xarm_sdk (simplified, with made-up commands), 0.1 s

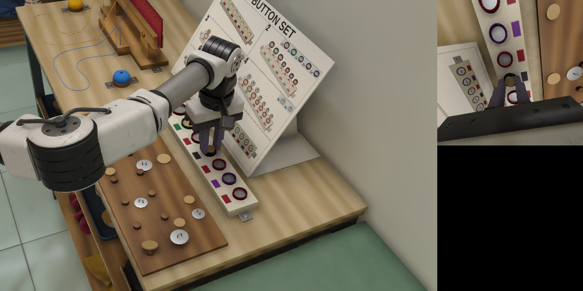R 784 150 40, 0 1 -100, -89 -45 -1, 21. Camera 716 -663 774, 8 74 -67, 100 -2 10
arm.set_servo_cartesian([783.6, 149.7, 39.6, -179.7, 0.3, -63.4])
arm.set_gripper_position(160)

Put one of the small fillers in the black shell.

arm.set_servo_cartesian([783.5, 149.5, 39.5, -179.6, 0.3, -63.4])
arm.set_gripper_position(276)
